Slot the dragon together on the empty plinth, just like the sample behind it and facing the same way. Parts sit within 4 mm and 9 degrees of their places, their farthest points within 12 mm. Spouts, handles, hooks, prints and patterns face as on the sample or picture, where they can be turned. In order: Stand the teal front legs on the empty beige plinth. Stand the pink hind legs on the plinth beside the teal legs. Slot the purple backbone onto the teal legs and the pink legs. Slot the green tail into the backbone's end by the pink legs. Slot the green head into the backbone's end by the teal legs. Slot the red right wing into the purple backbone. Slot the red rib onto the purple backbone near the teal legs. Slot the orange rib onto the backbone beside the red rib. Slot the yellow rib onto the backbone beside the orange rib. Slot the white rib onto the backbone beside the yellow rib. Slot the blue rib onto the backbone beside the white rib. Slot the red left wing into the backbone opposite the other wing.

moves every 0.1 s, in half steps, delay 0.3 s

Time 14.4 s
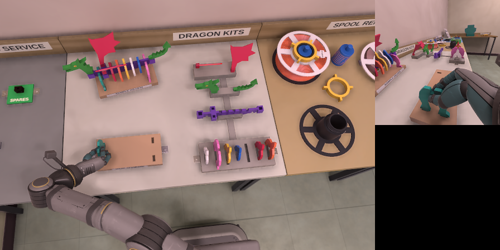C570 R436726313497569573600500504002t513531605i518545606m504546605e483681248

R502500502t500504499i500497499m500499499
R502498500t500499500i500501500m500501500
R502494498t500499500i500501500
R503480492t500498500i500502500m500502500
R506462483t500498500i500502500m500503500
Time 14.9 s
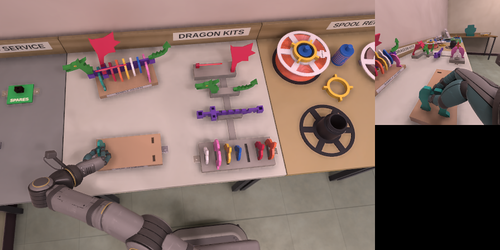C570 R436726313497569572600500504003t513530605i518545606m504546605e483681248

R511444472t500495499i500507499m500505500
R522434469500498502500t500497499
R551438474t500498500
R583448484502498500500i500502500e570384499
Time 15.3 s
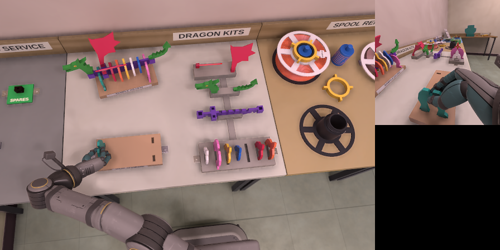C570 R436723311497569572600500504007t513528605i518548606m504549605e484678248

R612468494502498500500
R629482502502498500500m499500500
R638494507i500499500
R638498509502500500500
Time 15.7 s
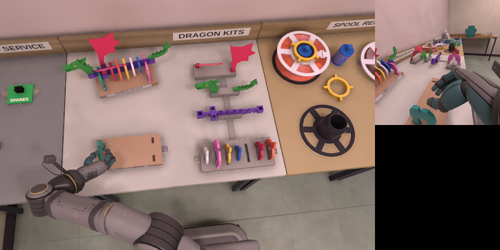C570 R443713307495569573600501506016t513525604i518554605m504553605e492662248

R638498509
R636498510502498498500
R638498509t499501500
R636498510
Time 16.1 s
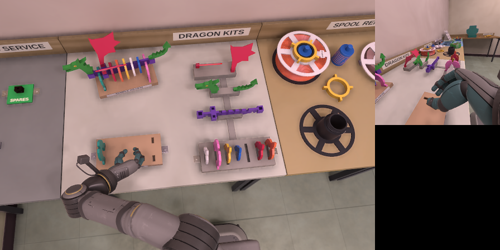C570 R466711307494567574600501507015t513525605i518553606m503553605e508645246

R636498510502500500500
R636498510502498500500
R636498510
R636498510502498500500
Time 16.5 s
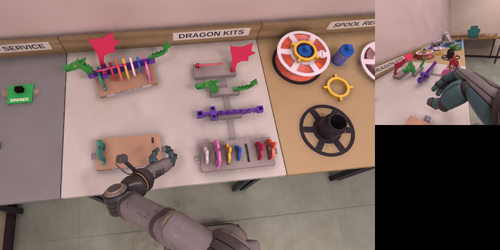C570 R487710309493566575600500509015t513525605i518553606m503553605e521635238

R628506508
R616518508502498500500
R585536506
R553550506
